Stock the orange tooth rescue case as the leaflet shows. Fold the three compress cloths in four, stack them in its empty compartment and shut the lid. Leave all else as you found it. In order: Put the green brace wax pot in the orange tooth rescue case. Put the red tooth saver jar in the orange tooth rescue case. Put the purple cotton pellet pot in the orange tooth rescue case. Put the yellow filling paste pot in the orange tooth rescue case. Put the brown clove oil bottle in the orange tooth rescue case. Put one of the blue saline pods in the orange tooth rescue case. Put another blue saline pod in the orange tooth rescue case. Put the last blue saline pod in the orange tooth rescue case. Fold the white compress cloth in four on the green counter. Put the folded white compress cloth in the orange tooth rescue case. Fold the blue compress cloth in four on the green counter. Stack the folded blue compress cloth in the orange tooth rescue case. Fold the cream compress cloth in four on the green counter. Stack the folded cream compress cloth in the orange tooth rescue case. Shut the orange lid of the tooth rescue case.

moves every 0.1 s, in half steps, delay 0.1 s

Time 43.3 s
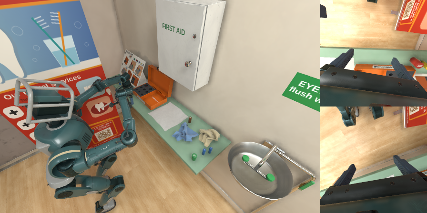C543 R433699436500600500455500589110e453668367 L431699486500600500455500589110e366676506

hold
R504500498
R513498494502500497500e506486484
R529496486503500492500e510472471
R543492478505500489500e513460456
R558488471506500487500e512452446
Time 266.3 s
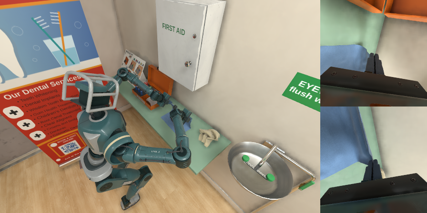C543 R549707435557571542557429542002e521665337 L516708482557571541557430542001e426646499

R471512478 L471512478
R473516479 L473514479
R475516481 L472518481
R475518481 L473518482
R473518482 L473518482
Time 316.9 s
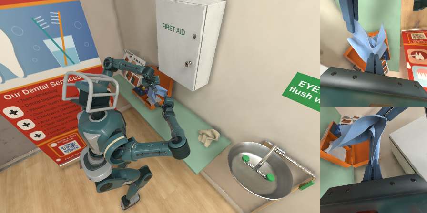C543 R503671465489500599526403503002e517647339 L483658469506587549401512490002e415615479

R500500500498500499500
hold
hold
R500500500501500498500
R500500500502500494500 L500500500500500500514
R500500500502500487500 L500500500500500500507
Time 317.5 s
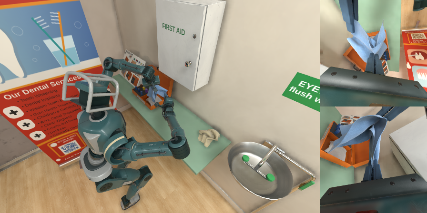C543 R503670465489500599525403503002e517646339 L483658469506587549401512489002e415615479

R498498499502500479500 L500500500500500500508
R498498499502500475500 L500498500
R498498499503500471500e501500496 L500498500500500500511
R498498499502500468500 L501498498
R499500497502500468500e499500497 L501500498500500500507
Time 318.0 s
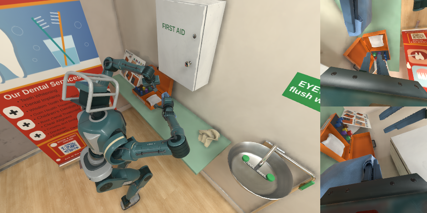C543 R502670465489500599506400501002e516645340 L483658469506587549401512489020e415615479

R497498498503500466500 L501498498
R497498498503500466500e498498499
R497498498502500468500 L501498498499500502503
R497500498502500468500e502506494 L501498498494500501500
R495498497502498468500 L504496498491500499500
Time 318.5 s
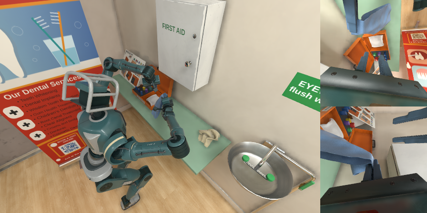C543 R502670464489501599476403498002e516644339 L483657468505587549401512489030e415615479

R495498497504500469500 L505494496489502498500
R495498497505500467500e499496497 L506494494488502499500
R495498497503500466500 L508494496488502499500
R496500495502500468500 L511492498488502499500
R493498496502500468500 L509492497487502498500
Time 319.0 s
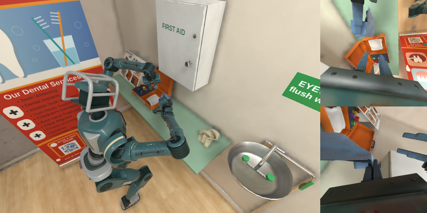C543 R501669463489500599446416494002e515642338 L485656467507592539401512489030e416616481

R492498497502500468500 L509494497487500498500
R493498496502500468500 L512496496488500499500
R493498496503500466500 L513498494488502499500
R493500496505500467500 L512500493487502498500
R493500496504500469500 L513502494484502499500
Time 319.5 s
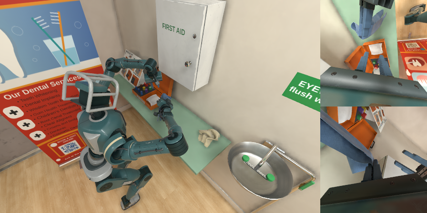C543 R499669462489501599423436492002e513637339 L488654466508596528401511489030e417618482

R492500494502500468500 L515504496483502501500
R493498493502500468500 L516506494483502501500
R492498494502498468500 L517506492483502501500
R492500494503498471500 L517508492486502500500
R493500496503500473500 L516508494486500500500
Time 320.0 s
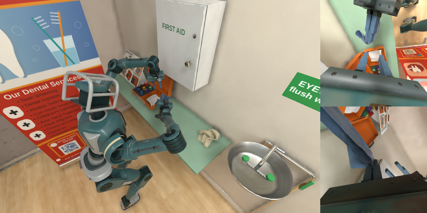C543 R497669460489501599409459490002e511634340 L491655465508599515401510489030e420621484

R495500497502500479500 L512506496488500499500
R497500498502500487500 L508504498493500500500
R498500499500500493500 L504502498
hold
R500500500
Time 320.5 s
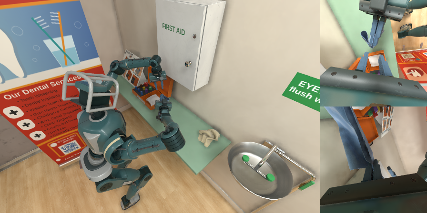C543 R496669460489501599404474489002e510631340 L494657464508599506401509489030e422624484

hold
hold
hold
hold
hold
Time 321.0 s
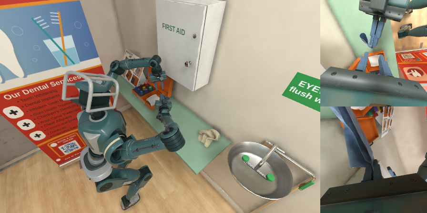C543 R496669460489501599404474489002e510631340 L494657464508599506401509489030e422624484

hold
hold
hold
hold
hold
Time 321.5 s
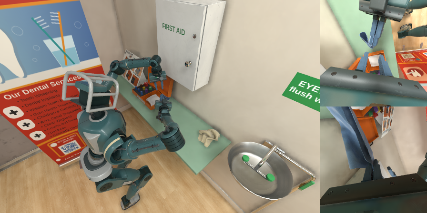C543 R496669460489501599404474489002e510631340 L494657464508599506401509489030e422624484

hold
hold
hold
hold
hold
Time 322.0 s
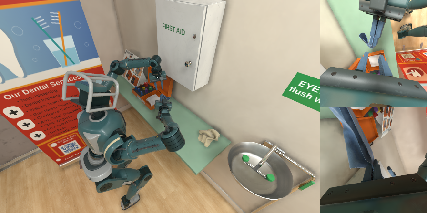C543 R496669460489501599404474489002e510631340 L494657464508599506401509489030e422624484

R500500500498500499500
R498500499496500499500 L499500502497502501500
R497500501490500501500 L498502503493502500500
R496502499486500500500 L497502505491500499500
R497502498481502499500 L497504505489500498500
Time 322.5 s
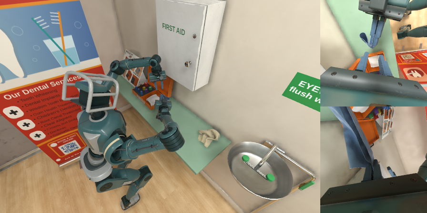C543 R495669460489507599404474491002e508629339 L494657464508600502401509489030e422625486

R495502497477502499500 L496504507489502498500e487504516
R495500497476500501500 L494504508488502499500
R497500498476500501500 L494504506488502499500
R498502496478502500500e481478499 L496504507488500499500
R494502498478500500500e484480502 L496504507488500499500
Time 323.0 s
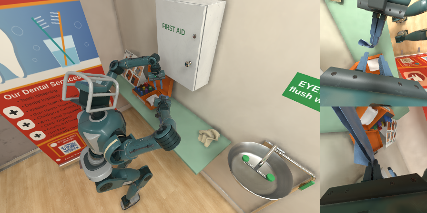C543 R494670459490528595404473498002e503623338 L493658466510599492401509489030e419627491

R492502497476500501500 L496504507488502497500
R495502497476500501500 L496504507489502498500
R497504498478500500500e518522495 L496502507488502499500
R498502496483502501500e516522498 L497502505490500501500
R497500498488502499500 L498502503493500500500
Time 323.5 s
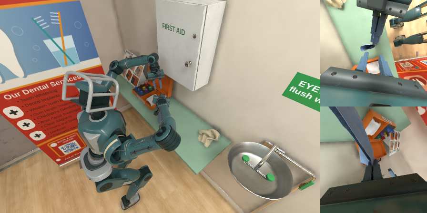C543 R493671458490545589404473503002e504625337 L491659468511598482401509490030e417629494

R498500499493500500500 L498500503
L499500502
hold
hold
hold
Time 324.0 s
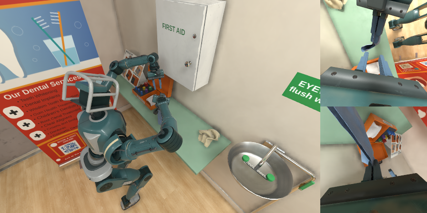C543 R493671458490549586404473504002e506627337 L491659468511597480401509489030e416630496

hold
hold
hold
hold
R498500499499498497500e506508499 L500500500498500499500
R498500499499496494500e511514498
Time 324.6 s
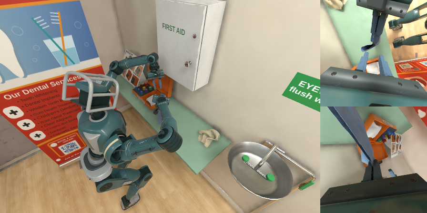C543 R493671458490549586404473504002e506627337 L491659468511597480401509489030e416630496

R500500500498494492500e516522498 L497502501497500498500
R500500500499492487500e518528498 L497504501494498498500
R498502499499488483500 L496506502492498497500
R499500497499486480500 L496504502492498497500
R498500499499484480500 L494504501492498497500
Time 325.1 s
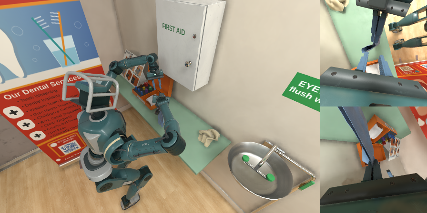C543 R492671457489551585401486495002e510634337 L490660468513596475401510488030e414632499

R497500498499484480500 L496504499492498497500
R497500498499486480500 L497506501492498497500
R498498499499486480500e513520502 L497506501492498497500
R497500501501486481500e523540506 L496504502494498498500
R498502499500488486500e532566509 L496504502495498497500
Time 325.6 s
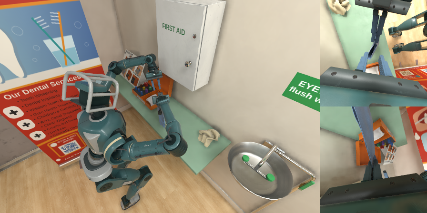C543 R492670457487554583401503483002e512637337 L489661469516594470402512485030e412634501

R497502498499490490500e531572511
R501500498500494493500e524560511 L499502502498500499500
L500500500497500501500
hold
L498500499500500500500
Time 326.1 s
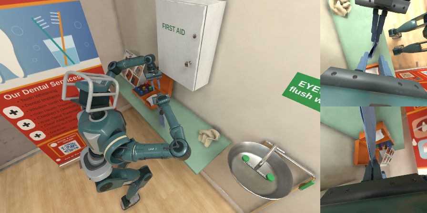C543 R492670456486555583403510477002e519651339 L489662469517593467402513484030e410635503

hold
L500500500
hold
L501502498
L501506496498500499500
L501514491497500501500
L503518488496500499500
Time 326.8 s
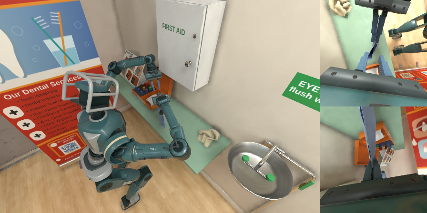C543 R492670456486555583403510477002e518651339 L489663468518593467402513484030e410635504

L506522484494502498500
L506526484494502498500
L506528484496500499500
L504528486
L504528486
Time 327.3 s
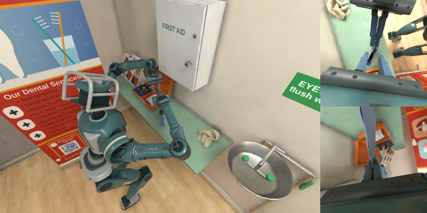C543 R492670456486555583403510477002e518651339 L490669464518591463402513484030e411639505

L506528487
L505526489
L504522491e503502499
L504516493e501500498
L502510497e501500498
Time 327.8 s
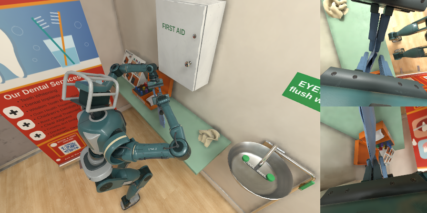C543 R492670457486555583403510477002e518651339 L492676461518591463402513484030e412640505

L501504498
hold
hold
hold
L500500500500500500486
hold
